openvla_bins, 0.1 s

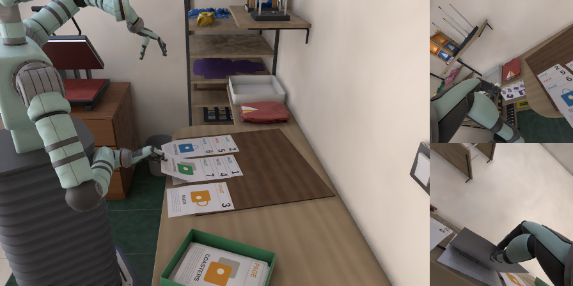R -184 63 1231, 79 43 44, 61 -63 -48, 0, tips 13 30 106, 15 42 105, 5 37 63. L -242 -345 1334, 0 87 49, -84 27 -47, 81, tips 13 10 103, 18 -89 104, 3 -90 105. Base. Camera 722, 0 -87 -49

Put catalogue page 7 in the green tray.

136 113 121 129 129 126 0 128 130 128 128 126 127 128 128 127 128 128 128 128 128 128 255 128 128 128 128 128 128 128 128 128 128 128 128
